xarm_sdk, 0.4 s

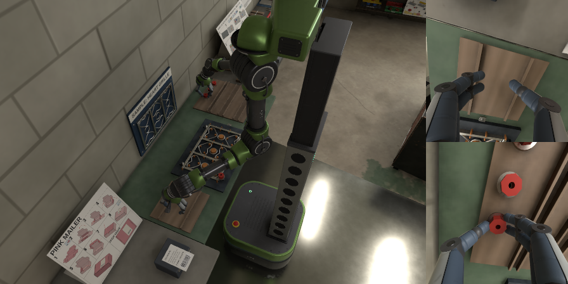R 570 -357 828, -6 -2 -100, -93 -36 6, 23, tips 0 -20 146, 12 19 147, -12 20 147. L 334 459 879, 0 0 -100, 99 17 0, 41, tips 0 30 145, 12 -29 147, -12 -29 147. Base. Camera -174 1029 2211, 29 -58 -76, -91 -42 -4
right.set_servo_cartesian([569.7, -357.0, 828.5, 176.4, 0.2, -69.0])
right.set_gripper_position(155)
right.move_thumb(0.0, -20.5, 145.6)
right.move_index(11.5, 19.4, 147.2)
right.move_middle(-11.5, 19.7, 146.9)
left.set_servo_cartesian([334.0, 458.6, 879.1, 179.8, -0.1, 99.9])
left.set_gripper_position(279)
left.move_thumb(0.0, 29.5, 145.1)
left.move_index(11.5, -28.8, 146.9)
left.move_middle(-11.5, -29.1, 146.6)
base.move(0.0, 0.0, 0.0)

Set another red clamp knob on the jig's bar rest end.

right.set_servo_cartesian([569.7, -357.0, 828.3, 176.4, 0.2, -69.0])
right.set_gripper_position(23)
right.move_thumb(0.0, 2.4, 135.6)
right.move_index(11.5, 1.8, 140.9)
right.move_middle(-11.5, 4.7, 141.2)
left.set_servo_cartesian([333.9, 458.7, 879.1, 179.8, -0.1, 99.9])
left.set_gripper_position(280)
left.move_thumb(0.0, 28.8, 145.1)
left.move_index(11.5, -28.3, 147.0)
left.move_middle(-11.5, -28.6, 146.5)
base.move(0.0, 0.1, 0.0)
